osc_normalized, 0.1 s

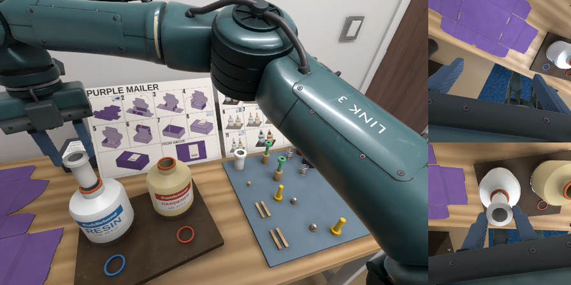R 453 128 262, 0 0 -100, 21 -98 0, 41. L 412 442 423, 0 0 -100, 16 -99 0, 110. Base. Head -19 36. Camera 112 -28 488, 76 -26 -59, -32 -95 0

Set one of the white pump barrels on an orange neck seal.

[0.000, 0.000, -0.010, 0.000, 0.000, 0.000, 0.37, 0.000, 0.000, 0.000, 0.000, 0.000, 0.000, -1.00, 0.000, 0.000, 0.000, 0.000, 0.000]
